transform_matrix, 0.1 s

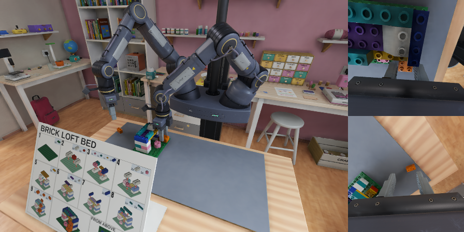R 439 -401 130, 0 0 -100, -60 -80 0, 45. L 397 -146 41, 0 0 -100, -100 2 0, 30. Base. Camera 993 162 557, -79 -33 -51, -39 92 0
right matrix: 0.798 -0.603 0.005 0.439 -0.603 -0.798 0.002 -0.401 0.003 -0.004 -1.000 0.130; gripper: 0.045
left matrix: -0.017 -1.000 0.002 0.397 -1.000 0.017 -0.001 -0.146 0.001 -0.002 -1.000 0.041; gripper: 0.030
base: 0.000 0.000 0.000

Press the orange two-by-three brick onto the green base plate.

right matrix: 0.798 -0.603 0.005 0.439 -0.603 -0.798 0.002 -0.401 0.002 -0.004 -1.000 0.130
left matrix: -0.016 -1.000 0.003 0.397 -1.000 0.016 -0.001 -0.147 0.001 -0.003 -1.000 0.038; gripper: 0.000
